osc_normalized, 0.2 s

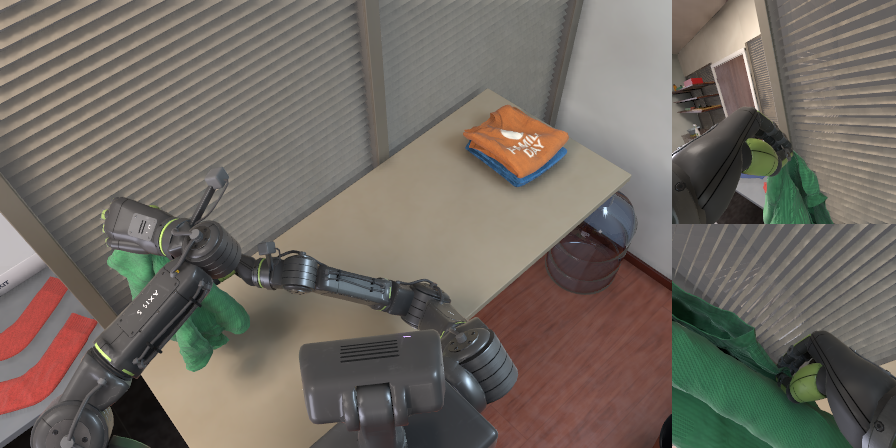R 560 41 280, 24 96 -14, 97 -24 0, 0, tips 16 46 121, 22 57 125, 4 55 124, -13 51 121, -27 53 109. L 544 73 541, 74 -2 -67, -54 -62 -57, 0, tips 17 -47 122, 18 -59 126, 4 -52 124, -13 -50 122, -28 -52 109. Base. Camera -203 141 1290, 52 -31 -79, -63 -77 -12

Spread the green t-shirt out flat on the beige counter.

[0.006, -0.013, 0.008, -0.010, -0.003, 0.000, 1.00, 0.000, 0.000, 0.000, 0.000, 0.000, 0.000, 0.000, 0.000, 0.000, 0.000, 0.000, 0.000, 0.000, 0.000, 0.000, 0.000, 0.005, 0.003, 0.000, 0.000, 0.000, 1.00, 0.000, 0.000, 0.000, 0.000, 0.000, 0.000, 0.000, 0.000, 0.000, 0.000, 0.000, 0.000, 0.000, 0.000, 0.000, 0.000, 0.000, 0.000]
